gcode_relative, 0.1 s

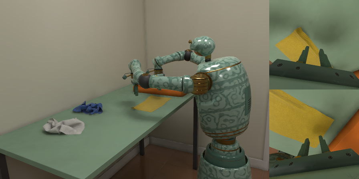R 538 -111 90, 0 -2 -100, 68 -73 1, 33. L 621 98 91, -1 0 -100, 68 -73 -1, 35. Base. Camera -294 1541 548, 52 -82 -24, -85 -53 -5

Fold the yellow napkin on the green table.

T1 G91 G1 X-6.7 Y6.8 Z-0.6 A-0.1 B0.0 C-3.5 S32.8
T2 G91 G1 X-0.6 Y-6.9 Z-0.2 A0.0 B0.0 C-3.6 S35.0
